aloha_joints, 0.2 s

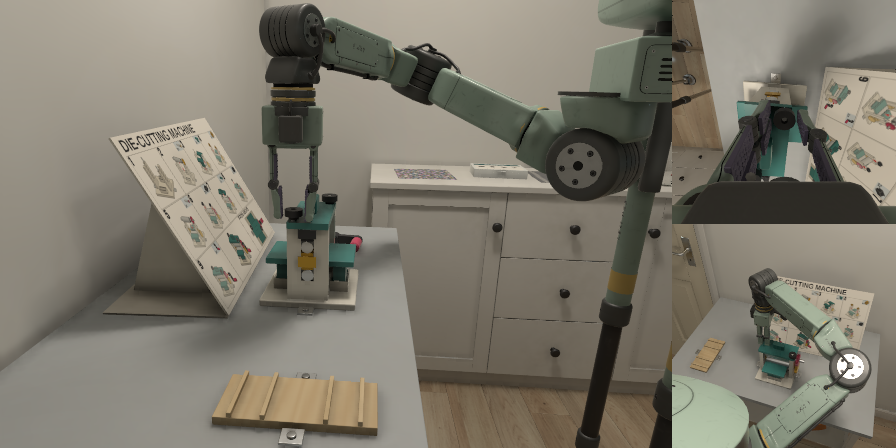R joints 38 110 -79 104 -68 95 147, 670 145 942, 0 1 -100, 98 22 0, 34. Torso joints 591. Base. Camera 452 811 1118, 21 -94 -28, -97 -23 2
[0.659, 1.922, -1.373, 1.812, -1.179, 1.663, 2.559, 0.28, 0.591, 0.000, 0.000, 0.000]

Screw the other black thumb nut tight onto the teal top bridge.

[0.646, 1.872, -1.336, 1.810, -1.216, 1.713, 2.109, 0.28, 0.591, 0.000, 0.000, 0.000]
